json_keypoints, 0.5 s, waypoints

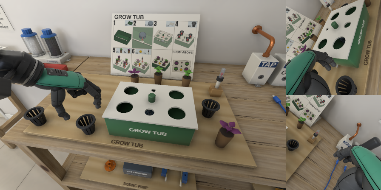R 397 -329 292, 0 0 -100, 100 0 0, 96, tips 15 -12 123, 21 106 124, 4 106 125, -13 107 122, -28 104 102. L 431 210 115, 3 -2 -100, -64 77 -3, 68, tips 15 -5 124, 24 -88 125, 6 -88 126, -10 -40 66, -21 -39 59. Base. Head 6 29. Camera 173 9 390, 77 9 -63, 10 -100 -2
{"right": {"points": [397.1, -328.8, 411.9, 339.2, -328.6, 291.8, 455.2, -328.8, 292.0], "thumb": [15.0, -12.0, 123.1], "index": [21.1, 105.6, 124.2], "middle": [4.0, 106.3, 125.3], "ring": [-12.5, 106.7, 121.6], "little": [-28.2, 104.3, 102.2]}, "left": {"points": [427.7, 211.6, 234.5, 403.3, 243.4, 113.2, 459.0, 175.7, 115.9], "thumb": [14.9, -5.5, 124.2], "index": [23.9, -88.3, 125.2], "middle": [6.0, -88.0, 125.5], "ring": [-9.6, -39.9, 65.6], "little": [-21.0, -38.6, 59.4]}, "base": [0.0, 0.0, 0.000], "head": [0.098, 0.500]}

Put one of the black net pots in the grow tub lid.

{"right": {"points": [397.9, -329.3, 411.5, 340.0, -329.1, 291.4, 456.0, -329.3, 291.5]}, "left": {"points": [429.4, 217.8, 207.3, 403.8, 249.1, 86.1, 460.0, 181.6, 88.7], "thumb": [14.9, -4.8, 124.1], "index": [23.9, -88.5, 125.2], "middle": [6.0, -88.2, 125.6], "ring": [-9.6, -39.9, 65.7], "little": [-20.8, -38.7, 59.5]}}
